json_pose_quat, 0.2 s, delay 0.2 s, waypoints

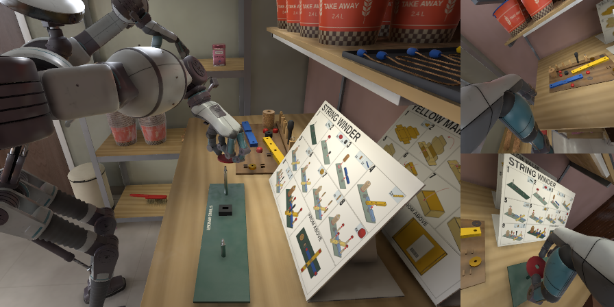R 532 -493 1021, 1 2 -100, 39 -92 -1, 27, tips 24 26 134, 25 91 135, 9 56 79. L 508 15 1203, 0 0 -100, -100 0 0, 119, tips 21 14 152, 30 -130 154, 6 -130 154. Camera 270 -1134 1406, 35 81 -47, 91 -41 -2
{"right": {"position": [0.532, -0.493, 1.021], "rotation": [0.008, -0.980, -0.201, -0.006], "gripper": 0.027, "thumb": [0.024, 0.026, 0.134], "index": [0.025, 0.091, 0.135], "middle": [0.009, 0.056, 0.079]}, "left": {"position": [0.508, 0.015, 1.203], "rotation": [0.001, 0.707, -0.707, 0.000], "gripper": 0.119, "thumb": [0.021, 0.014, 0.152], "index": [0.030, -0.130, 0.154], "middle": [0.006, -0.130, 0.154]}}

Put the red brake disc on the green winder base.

{"right": {"position": [0.518, -0.509, 1.016], "rotation": [0.003, -0.984, -0.179, -0.004], "gripper": 0.012, "thumb": [0.024, 0.031, 0.132], "index": [0.025, 0.086, 0.134]}, "left": {"rotation": [0.000, 0.707, -0.707, 0.000]}}
